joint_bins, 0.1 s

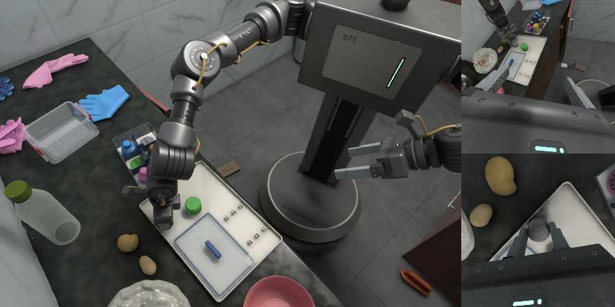R joints 96 16 -126 50 -66 16 -2, 695 -318 45, 11 -13 -99, -76 -65 0, 44. L joints 83 42 -55 135 -64 1 -99, 434 61 283, 18 -78 -59, -92 7 -38, 110. Torso joints 691. Camera 896 26 848, -50 -30 -81, -51 86 0

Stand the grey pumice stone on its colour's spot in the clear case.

131 128 129 130 126 129 128 93 128 128 128 128 128 128 128 255 128
